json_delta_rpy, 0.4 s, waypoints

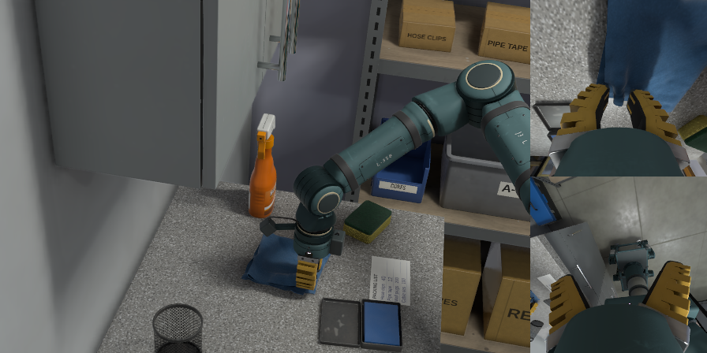R 459 75 248, 0 0 -100, 0 -100 0, 87. L 196 600 32, 2 0 -100, 100 6 2, 28. Camera -905 384 1058, 78 22 -59, 31 -95 5

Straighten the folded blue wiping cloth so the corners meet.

{"right": {"position": {"x": -0.1, "y": 0.1, "z": 0.2}}, "left": {"position": {"x": 0.4, "y": -0.1, "z": -12.0}, "grip": 0.23}}
